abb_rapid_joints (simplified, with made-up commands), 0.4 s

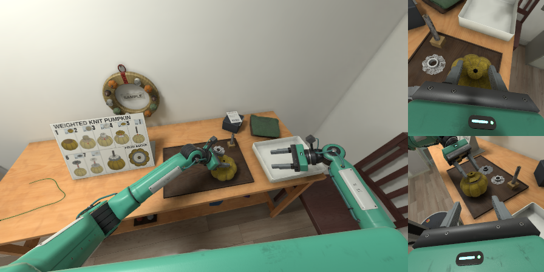R joints -6 42 10 99 -76 77 -74, 496 -368 181, 31 85 -43, 94 -34 0, 68. L joints 35 11 -59 89 -127 49 -23, 555 -158 121, 20 -76 -62, -97 -25 -1, 56. Torso joints 772. Base. Camera 134 -11 763, 68 -7 -73, -11 -99 0
T_ROB_R: MoveAbsJ [-5.5,42.0,10.2,99.0,-75.8,77.2,-74.5], v10, fine, tool0;
T_ROB_R: g_MoveTo 68.3;
T_ROB_L: MoveAbsJ [34.9,10.9,-59.1,89.0,-127.1,48.9,-23.2], v10, fine, tool0;
T_ROB_L: g_MoveTo 55.9;
Set_torso [772.0];
Set_base [0.0,0.0,0.0];

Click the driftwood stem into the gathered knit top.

T_ROB_R: MoveAbsJ [-3.2,41.6,7.7,98.1,-78.0,75.8,-72.9], v40, fine, tool0;
T_ROB_R: g_MoveTo 48.3;
T_ROB_L: MoveAbsJ [35.3,11.5,-58.7,90.8,-127.2,50.2,-22.0], v40, fine, tool0;
Set_base [0.1,-0.1,0.0];
